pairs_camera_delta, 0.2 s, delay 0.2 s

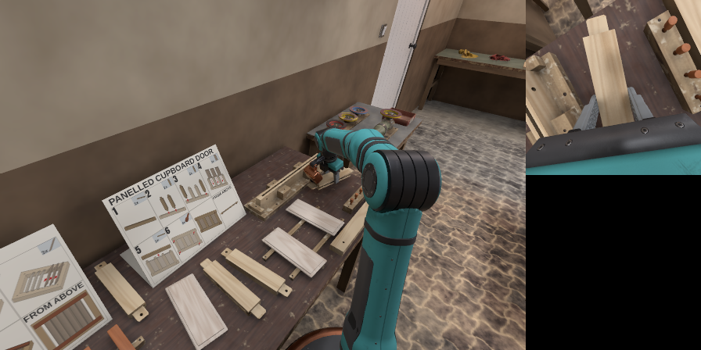R 303 9 1235, 24 66 71, 56 50 -66, 50. Base. Camera 774, 3 -82 -58

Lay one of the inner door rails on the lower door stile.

position x=-43 y=-69 z=-33 rotation rx=+0.7 ry=-2.0 rz=+30.3 grip=-12
